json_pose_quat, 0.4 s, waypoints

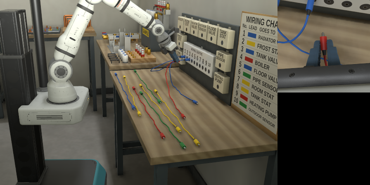R 667 188 135, 52 25 -82, 44 -90 1, 12. Base. Camera 417 -1463 526, 2 94 -33, 100 -2 0
{"arm": {"position": [0.667, 0.188, 0.135], "rotation": [0.064, -0.929, -0.216, -0.292], "gripper": 0.012}, "base": [0.000, 0.000, 0.000]}

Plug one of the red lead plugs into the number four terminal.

{"arm": {"position": [0.705, 0.204, 0.130], "rotation": [0.031, -0.948, -0.098, -0.301], "gripper": 0.000}}
